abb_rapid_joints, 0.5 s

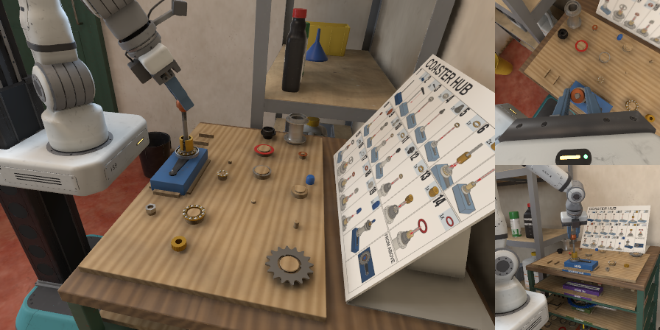R joints 34 -7 132 38 51 85, 406 -105 1027, 39 31 -87, 61 -79 0, 27. Torso joints 431. Camera 618 -668 1241, -11 84 -52, 99 16 4
MoveAbsJ [34.0,-7.2,132.4,37.6,51.3,85.3], vmax, fine, tool0;
g_MoveTo 27.1;
Set_torso [431.5];

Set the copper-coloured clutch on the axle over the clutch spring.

MoveAbsJ [33.9,-1.7,137.4,43.9,43.3,76.1], vmax, fine, tool0;
g_MoveTo 19.3;
